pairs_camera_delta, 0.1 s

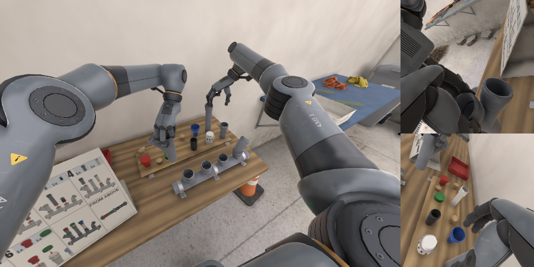R 96 -157 711, -1 75 66, -100 6 -7, 64, tips 17 7 124, 27 87 125, 6 87 125, -13 40 67. L -125 16 517, 0 75 66, 22 -65 73, 40, tips 16 -19 123, 26 -75 125, 6 -75 124, -14 -43 56. Base. Head -19 41. Camera 613, 0 -75 -66

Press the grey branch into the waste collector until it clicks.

R: position x=-15 y=-18 z=+17 rotation rx=+0.5 ry=+10.8 rz=+9.7 grip=+1 thumb thumb_x=+0 thumb_y=+0 thumb_z=+0 index index_x=+0 index_y=-1 index_z=+0 ring ring_x=+0 ring_y=+0 ring_z=+0 | L: position x=+32 y=+14 z=-18 rotation rx=+0.0 ry=-11.3 rz=-10.7 grip=-15 thumb thumb_x=+6 thumb_y=-45 thumb_z=-18 index index_x=-2 index_y=+25 index_z=-7 middle middle_x=+0 middle_y=+23 middle_z=-9 ring ring_x=+0 ring_y=+0 ring_z=+0 | base forward=+0 left=+0 turn_left=+0.0
